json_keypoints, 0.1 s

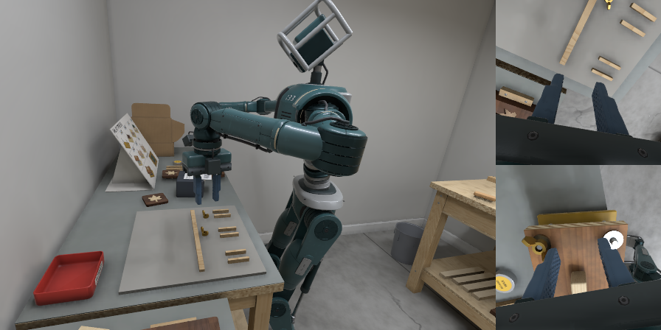R 469 -520 107, 0 -4 -100, -97 -23 1, 46. L 355 384 196, -3 1 -100, -87 -50 2, 36. Base. Camera 274 999 498, -2 -95 -32, -100 0 7
{"right": {"points": [469.1, -516.0, 226.5, 501.1, -512.6, 106.3, 437.1, -527.8, 106.9]}, "left": {"points": [357.8, 383.0, 316.4, 330.6, 369.9, 197.0, 378.9, 397.5, 195.9]}, "base": [0.0, 0.0, 0.000]}

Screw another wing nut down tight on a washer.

{"right": {"points": [491.1, -501.3, 226.2, 522.8, -497.8, 105.9, 458.6, -513.1, 106.7]}, "left": {"points": [358.2, 383.9, 315.8, 330.9, 370.7, 196.4, 379.2, 398.3, 195.3]}, "base": [0.0, 0.2, 0.000]}
